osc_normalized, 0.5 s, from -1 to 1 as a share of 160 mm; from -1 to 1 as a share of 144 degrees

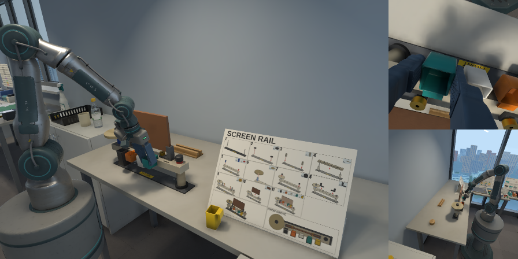R 384 -103 120, 23 5 -97, -24 97 -1, 43. Base. Camera 5 -1027 588, 54 77 -34, 80 -59 -7

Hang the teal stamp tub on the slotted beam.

[-0.006, 0.003, -0.053, 0.000, 0.001, 0.003, -0.29, 0.000, 0.000, 0.000]
